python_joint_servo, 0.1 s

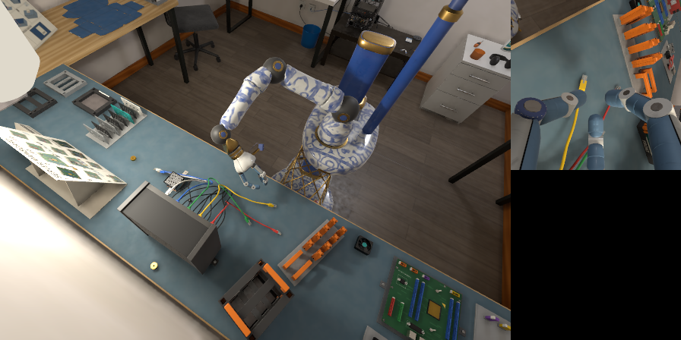R joints 82 68 63 86 -10 75 -48, 460 -185 117, 11 77 -63, 89 20 40, 25, tips 0 -20 147, 18 10 146, -18 10 147. Torso joints 514. Base. Camera 903 -55 953, -49 -18 -85, -44 89 7
arm.servo_j([1.438, 1.180, 1.108, 1.508, -0.175, 1.309, -0.845])
arm.gripper.move(0.025)
arm.move_thumb(0.000, -0.020, 0.147)
arm.move_index(0.018, 0.010, 0.146)
arm.move_middle(-0.018, 0.010, 0.147)
torso.move(0.514)
base.move(0.000, 0.000, 0.000)

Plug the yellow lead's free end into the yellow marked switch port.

arm.servo_j([1.237, 1.258, 1.074, 1.320, -0.271, 1.480, -0.955])
arm.move_middle(-0.019, 0.011, 0.146)
